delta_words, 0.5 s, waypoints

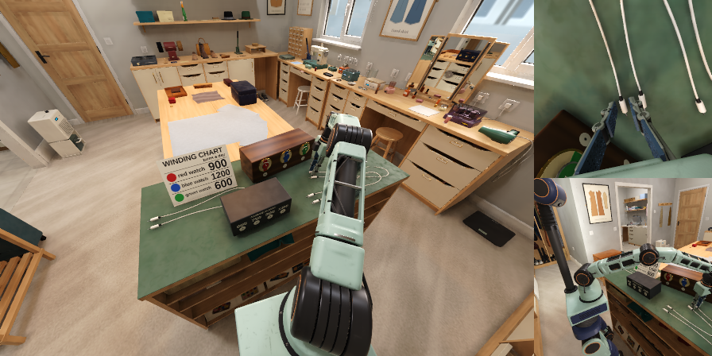R 248 634 711, -16 99 -1, 9 0 -100, 28. Camera 1558, 0 70 71, 100 0 0

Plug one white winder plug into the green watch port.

R right 0 close 28
